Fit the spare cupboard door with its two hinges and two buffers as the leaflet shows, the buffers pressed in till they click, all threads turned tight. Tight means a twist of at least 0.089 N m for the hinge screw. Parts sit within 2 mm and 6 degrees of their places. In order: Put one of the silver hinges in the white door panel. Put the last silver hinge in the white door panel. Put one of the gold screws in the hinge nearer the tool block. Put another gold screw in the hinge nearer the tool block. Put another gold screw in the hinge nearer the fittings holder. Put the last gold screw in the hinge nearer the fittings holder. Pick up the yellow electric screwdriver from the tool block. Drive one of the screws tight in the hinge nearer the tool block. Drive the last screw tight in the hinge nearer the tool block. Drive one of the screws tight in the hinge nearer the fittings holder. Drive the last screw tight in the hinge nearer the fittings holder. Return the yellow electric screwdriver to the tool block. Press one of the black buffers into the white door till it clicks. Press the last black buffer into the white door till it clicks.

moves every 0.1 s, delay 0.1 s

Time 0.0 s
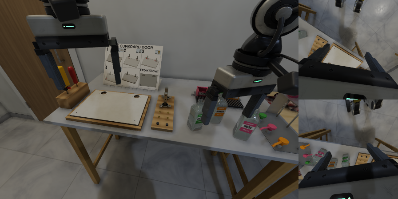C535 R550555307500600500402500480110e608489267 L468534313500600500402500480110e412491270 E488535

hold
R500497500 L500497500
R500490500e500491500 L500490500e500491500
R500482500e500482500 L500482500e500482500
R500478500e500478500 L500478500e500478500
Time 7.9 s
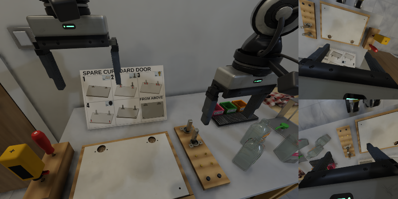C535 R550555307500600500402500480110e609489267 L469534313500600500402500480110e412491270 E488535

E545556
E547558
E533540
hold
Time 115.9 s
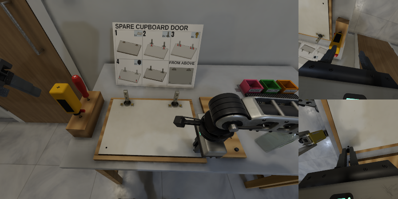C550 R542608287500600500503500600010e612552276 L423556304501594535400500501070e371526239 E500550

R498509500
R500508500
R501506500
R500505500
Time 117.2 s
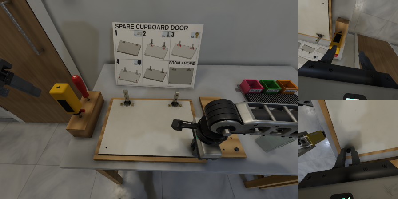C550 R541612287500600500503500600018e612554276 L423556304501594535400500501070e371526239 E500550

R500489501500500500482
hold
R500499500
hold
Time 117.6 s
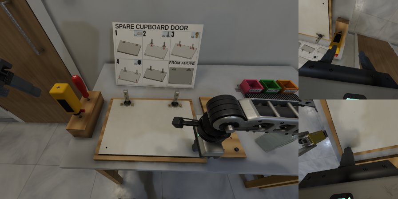C550 R541610287500600500503500600000e612553276 L423556304501594535400500501070e371526239 E500550

R500502500e500496502
R500505500e500498501
R500505500
L500500500
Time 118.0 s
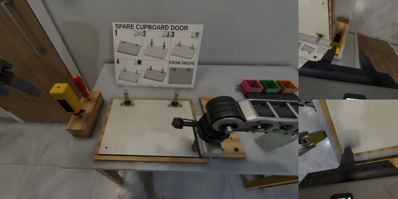C550 R541611287500600500503500600000e612552276 L423556304501594535400500501070e371526239 E500550

hold
hold
R500505500
R500509500
R500513500
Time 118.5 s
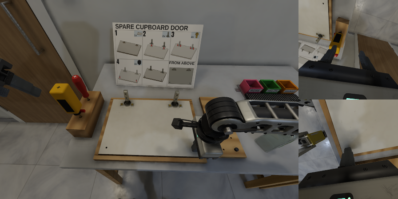C549 R541612288500600501503499600000e612553277 L423556304501594535400500501070e371526239 E500550

R500516500
hold
hold
R500509500
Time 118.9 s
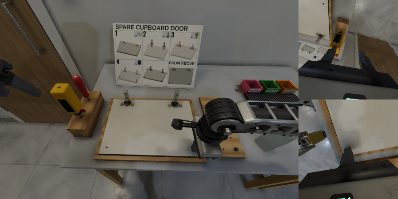C549 R541612288501600501502499600000e612553277 L423557304501594535400501501070e371526239 E500550

R500503500
R500501500
hold
hold
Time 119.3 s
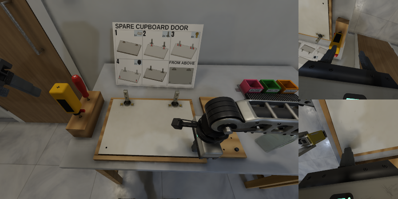C550 R541611287501600500503500600000e612553277 L423556304501594535400500501070e371526239 E500550

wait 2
R500496500
R501490500
R507485501
R515484501500500500510
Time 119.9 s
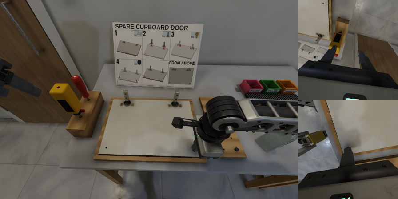C550 R541608287500600500503500600000e613550276 L423556304501594535400500501070e371526239 E500550

R530491501
R544498502500500500506
R551502502
R551502502500500500506
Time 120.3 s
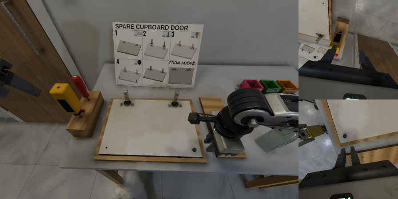C550 R556605288500600500503500600016e625542259 L423556304501594535400500501070e371526239 E500550

R549501502
R546502502
R532508501
R516513501
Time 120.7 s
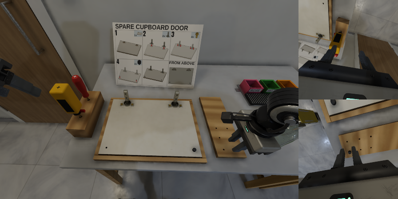C550 R577606289500600500503500600022e630533243 L423556304501594535400500501070e371526239 E500550

R505509501
R501503500
hold
hold
hold
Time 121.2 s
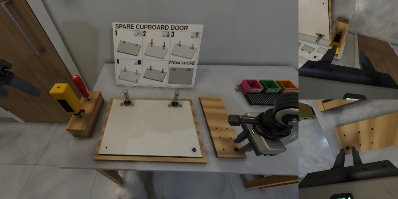C550 R579609289500600500503500600022e630534242 L423556304501594535400500501070e371526239 E500550

R501507499
R503513497499499501500
R502514498
R501511499500500500500
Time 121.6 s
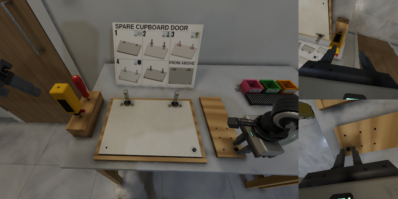C550 R580614288499600499502501600022e630534242 L423556304501594535400500501070e371526239 E500550

hold
hold
hold
R500500500500500500478
hold
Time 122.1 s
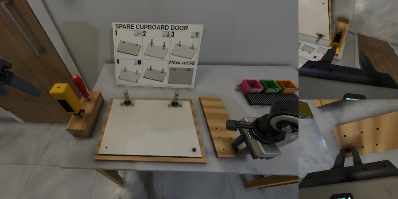C550 R580615288500600499502501600022e630535243 L423556304501594535400500501070e371526239 E500550

hold
hold
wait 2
R500494500
R499487500
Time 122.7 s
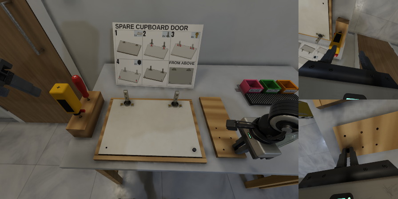C550 R580615288500600500502500600010e630534242 L423556304501594535400500501070e371526239 E500550

R498479500
R493476501
R476483503
R458493505
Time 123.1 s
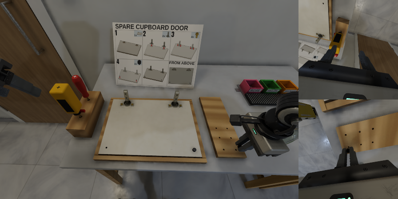C550 R577606288500600500502500600010e630534245 L423556304501594535400500501070e371526239 E500550

R449498506e484523551
R448499506e478521554
R448500504
R448500501
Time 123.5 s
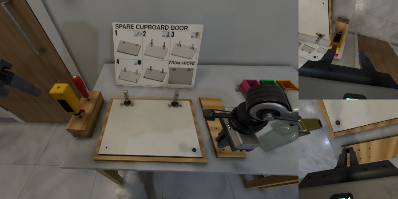C550 R555605291500600499502501600010e620545267 L423556304501594535400500501070e371526239 E500550

R448500499
R448499499
R448499498
R448499498
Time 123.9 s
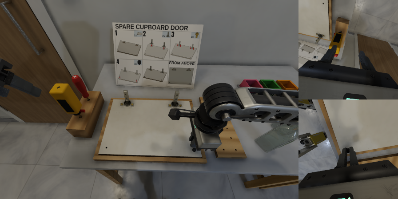C550 R533605291500600499502501600010e602554286 L423556304501594535400500501070e371526239 E500550

R448500498
R448500499
R448499499
R448499498
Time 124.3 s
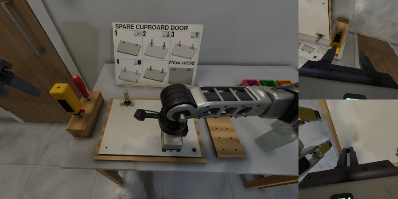C550 R510605290500600499502501600010e578558298 L423556304501594535400500501070e371526239 E500550

R448499498
R448499499
R448499499
R448500498
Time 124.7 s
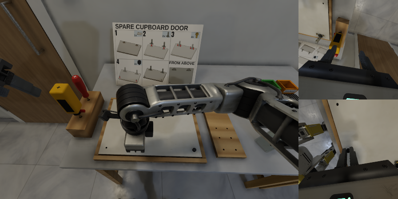C550 R487604290500600499502501600010e555559301 L423556304501594535400500501070e371526239 E500550

R449500498
R452500499
R465505500
R480510500
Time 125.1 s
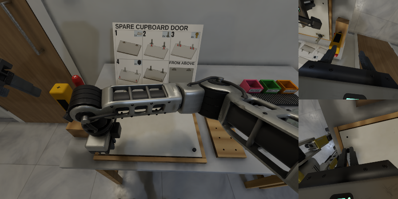C550 R466605289500600499502501600010e536557298 L423556304501594535400500501070e371526239 E500550

R492510500
R499506500
R500503500
hold
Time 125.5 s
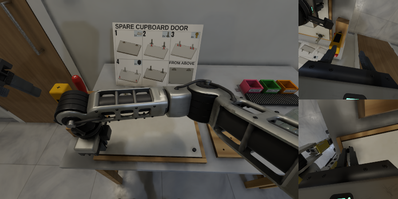C550 R462608289500600500502500600010e534558297 L423556304501594535400500501070e371526239 E500550

hold
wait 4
R501504502
R501508504
R500509503
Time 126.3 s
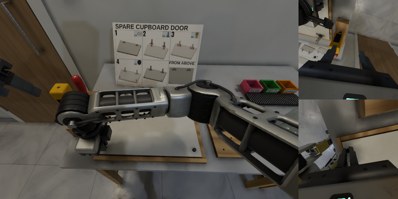C550 R463609290500600500502500600010e534559297 L423556304501594535400500501070e371526239 E500550

R500507501
R500506500
R500505500
hold
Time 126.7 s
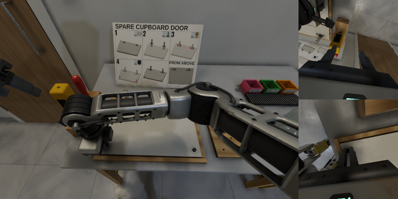C550 R463612290500600500502500600010e535560297 L423556304501594535400500501070e371526239 E500550

hold
R500500500
hold
R500500500500500500510
R500500500500500500508
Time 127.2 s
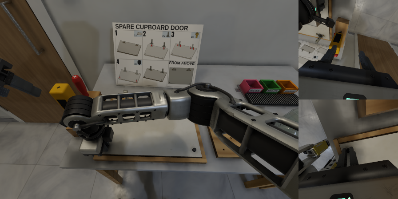C550 R463613290500600500502500600020e535560297 L423556304501594535400500501070e371526239 E500550

R500499500
R500494500
R501489500500500500482
R501492500
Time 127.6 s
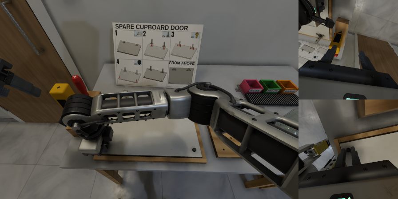C550 R463610290500600500502500600000e535559297 L423556304501594535400500501070e371526239 E500550

hold
R500503501
R500506501
hold
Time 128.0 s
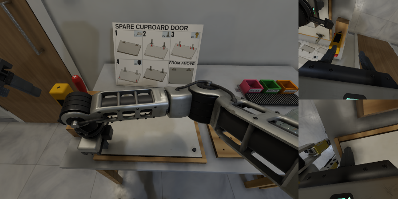C550 R463611290500600500502500600000e535559297 L423556304501594535400500501070e371526239 E500550

hold
hold
R500504500
R500508500
R500513499
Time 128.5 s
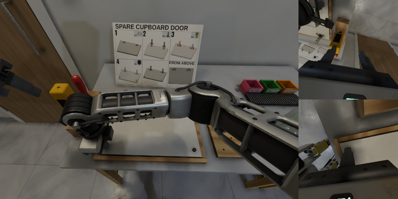C550 R463611290499600500502500600000e535559297 L423556304501594535400500501070e371526239 E500550

R500516500
R500516499
R500515499
R500509499
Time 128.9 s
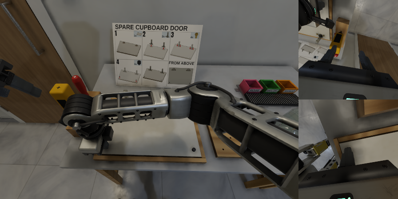C549 R462612291499600500502500600000e534559298 L423557304501594535400500501070e370526239 E500550

R500502499
R500501499
hold
hold
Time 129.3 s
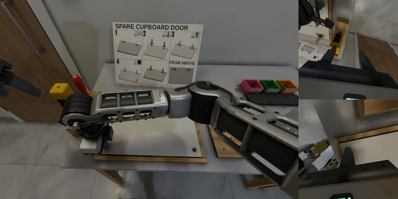C550 R463611290500600500502500600000e535559297 L423556304501594535400500501070e371526239 E500550

hold
R500495499
R501489500500500500510
R505481501500500500508
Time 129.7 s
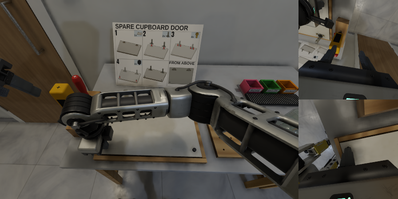C550 R463609290500600500502500600010e535558298 L423556304501594535400500501070e371526239 E500550

R512477502500500500519
R525473505
R537472507500500500537e535484514
R542473508e540479514
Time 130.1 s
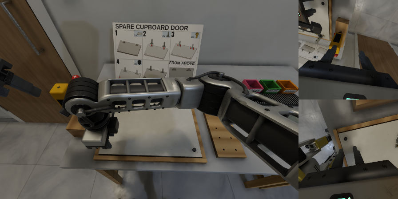C550 R473598292499600500502500600051e544553302 L423556304501594535400501501070e371526239 E500550

R540474508500500500509e540470513
R531480506e531476508
R521487503499500499500
R511494501
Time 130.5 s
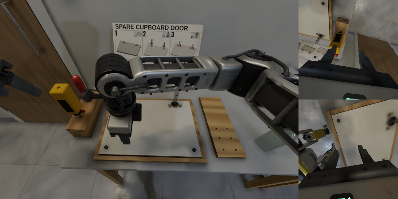C550 R487589294499600500502500600060e558544306 L423557304501594535400500501070e371526239 E500550

R503498501
hold
R500500500
hold
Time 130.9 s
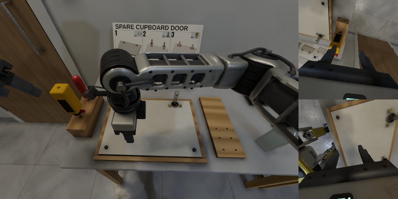C550 R488589295500600500502500600060e559544306 L423557304501594535400500501070e371526239 E500550

hold
hold
hold
hold
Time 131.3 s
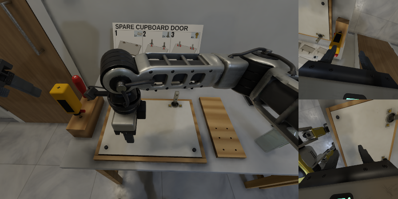C550 R488589295500600500502500600060e559544306 L423557304501594535400500501070e371526239 E500550

hold
hold
hold
hold
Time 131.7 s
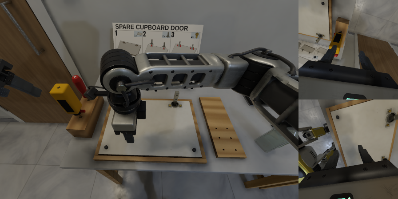C550 R488589295500600500502500600060e559544306 L423557304501594535400500501070e371526239 E500550

done
